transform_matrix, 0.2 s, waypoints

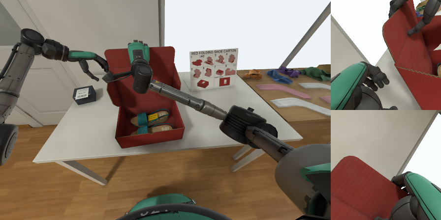R 635 38 1148, 83 6 -55, 55 3 84, 47, tips 15 16 124, 20 77 125, 4 77 125, -13 78 122, -27 82 109. L 646 210 1075, 2 -30 -95, -61 75 -25, 46, tips 15 -16 124, 21 -77 126, 4 -78 125, -13 -78 122, -28 -80 109. Base. Head -9 43. Camera 113 -13 1353, 68 -11 -73, -15 -99 1
right matrix: -0.061 0.549 0.834 0.635 0.998 0.026 0.056 0.038 0.009 0.836 -0.549 1.148; gripper: 0.047; thumb: 0.015 0.016 0.124; index: 0.020 0.077 0.125; middle: 0.004 0.077 0.125; ring: -0.013 0.078 0.122; little: -0.027 0.082 0.109
left matrix: -0.789 -0.615 0.017 0.646 -0.590 0.749 -0.302 0.210 0.173 -0.249 -0.953 1.075; gripper: 0.046; thumb: 0.015 -0.016 0.124; index: 0.021 -0.077 0.126; middle: 0.004 -0.078 0.125; ring: -0.013 -0.078 0.122; little: -0.028 -0.080 0.109
base: 0.000 0.000 0.000
head: -0.153 0.743

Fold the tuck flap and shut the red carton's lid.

right matrix: -0.055 0.391 0.919 0.632 0.998 0.008 0.056 0.037 0.015 0.920 -0.391 1.145; gripper: 0.046; little: -0.028 0.080 0.110
left matrix: -0.788 -0.615 0.019 0.646 -0.590 0.748 -0.304 0.210 0.173 -0.251 -0.952 1.075; thumb: 0.015 -0.017 0.124; index: 0.021 -0.078 0.126; middle: 0.004 -0.077 0.125
head: -0.137 0.744
